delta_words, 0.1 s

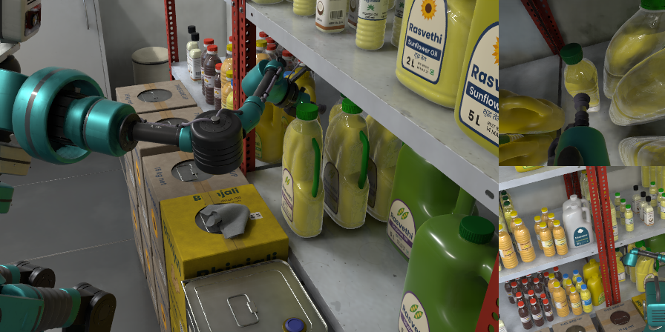R 177 547 1202, 83 48 29, 33 0 -94, 40. Camera 1442, 0 51 86, 100 0 0

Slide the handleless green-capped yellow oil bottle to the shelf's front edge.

R right 7 up 1 away 2
